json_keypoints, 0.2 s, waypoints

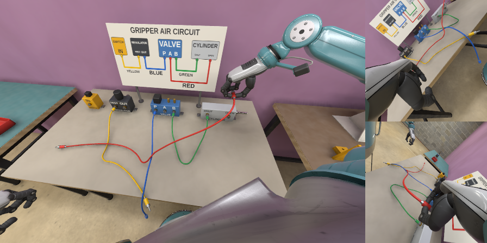R 384 -339 1129, 0 0 -100, 50 86 0, 1, tips 17 36 105, 18 58 107, 7 45 62. L 330 372 979, -1 0 -100, -73 68 0, 9, tips 18 -30 106, 18 -65 107, 7 -43 74. Base. Head -23 49. Camera 125 -30 1408, 61 -26 -75, -39 -92 0
{"right": {"points": [384.6, -338.9, 1249.2, 379.2, -347.9, 1129.2, 389.6, -330.2, 1129.1], "thumb": [17.4, 35.9, 105.4], "index": [18.4, 57.9, 107.2], "middle": [6.6, 45.0, 62.4]}, "left": {"points": [330.6, 371.7, 1098.8, 319.2, 381.5, 978.8, 340.7, 361.6, 978.8], "thumb": [18.1, -29.6, 105.8], "index": [17.7, -64.7, 107.3], "middle": [6.6, -43.0, 73.6]}, "base": [0.0, 0.0, 0.000], "head": [-0.401, 0.851]}

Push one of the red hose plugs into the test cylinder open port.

{"right": {"points": [364.8, -372.9, 1242.2, 359.5, -381.6, 1122.2, 369.6, -364.3, 1122.1], "thumb": [19.3, 52.7, 95.5], "index": [22.4, 40.9, 96.2], "middle": [6.6, 45.0, 62.3]}, "left": {"points": [330.0, 371.7, 1099.0, 318.5, 381.6, 979.1, 340.2, 361.4, 979.0], "thumb": [18.2, -29.1, 105.8], "middle": [6.6, -43.2, 73.4]}}
